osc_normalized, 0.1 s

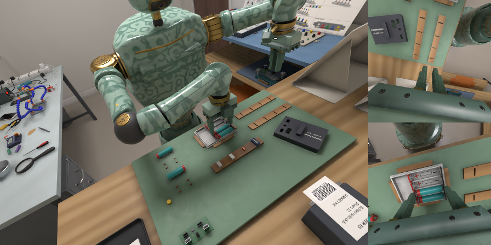R 440 24 51, -1 -1 -100, 1 100 -1, 72. L 432 279 180, 0 -1 -100, -100 0 0, 14. Base. Camera 822 -239 533, -69 23 -68, 48 86 -20

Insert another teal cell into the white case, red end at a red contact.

[0.008, -0.027, 0.052, 0.000, 0.000, 0.000, -0.31, 0.000, 0.000, 0.000, 0.000, 0.000, 0.000, 0.75, 0.000, 0.000, 0.000]
